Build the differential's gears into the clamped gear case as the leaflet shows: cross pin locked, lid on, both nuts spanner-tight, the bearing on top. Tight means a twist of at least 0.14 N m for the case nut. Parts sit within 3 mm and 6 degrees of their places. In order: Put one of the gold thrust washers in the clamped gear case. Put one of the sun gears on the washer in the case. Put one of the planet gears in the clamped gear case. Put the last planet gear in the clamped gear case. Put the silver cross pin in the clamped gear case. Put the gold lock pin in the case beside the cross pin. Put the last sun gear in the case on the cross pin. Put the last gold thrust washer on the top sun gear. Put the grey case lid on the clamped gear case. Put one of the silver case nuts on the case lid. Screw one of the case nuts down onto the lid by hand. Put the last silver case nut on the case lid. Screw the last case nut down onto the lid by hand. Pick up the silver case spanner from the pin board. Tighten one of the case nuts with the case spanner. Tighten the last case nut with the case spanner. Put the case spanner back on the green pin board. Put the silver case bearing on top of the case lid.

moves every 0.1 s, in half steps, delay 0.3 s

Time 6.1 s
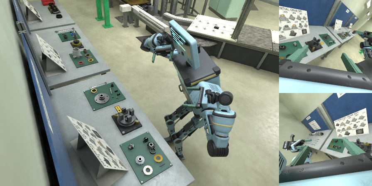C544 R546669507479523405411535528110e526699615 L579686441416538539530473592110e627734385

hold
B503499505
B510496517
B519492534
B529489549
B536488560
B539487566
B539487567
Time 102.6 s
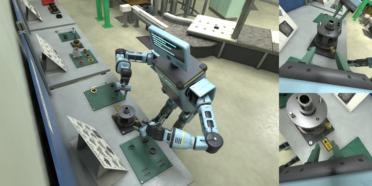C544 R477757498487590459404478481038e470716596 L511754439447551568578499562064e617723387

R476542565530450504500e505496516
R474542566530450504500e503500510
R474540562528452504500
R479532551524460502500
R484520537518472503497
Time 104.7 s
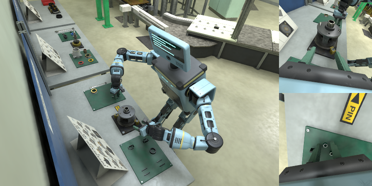C544 R465783528500600500448500414032e472720605 L511754439447551568578499562064e617723386

hold
hold
R500480500
R502460496500496500500
R513446481500480500500
R529444460500460500500e487472459
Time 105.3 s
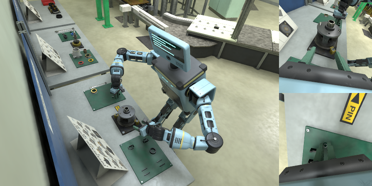C544 R465783528500600500448500414012e472720605 L511754439447551568578499562064e617723386

R540446437500438500500
R549450421502424500500
R554454415502418500500
R554454415500418500500
R554454417500418500500
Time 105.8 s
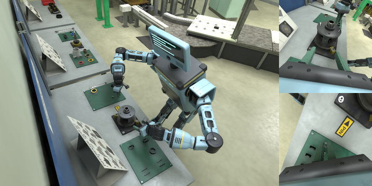C544 R472769518500600500482500402012e470714598 L511754439447551568578499562064e617723386

R554454417500418500500e502472406
R554454415500416502500e508470406
R554456415498416500500e514474407
R554460417500418500500
R553462419500418500500
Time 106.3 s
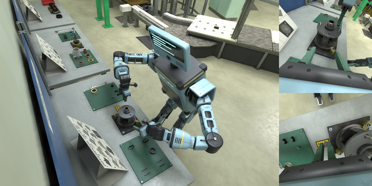C544 R486756495500600501556501417012e468709572 L511754439447551568578499562064e617723387

R543482433498434502500
R529502452498452502500
R514510477500476500500
R504504494500492500500
hold
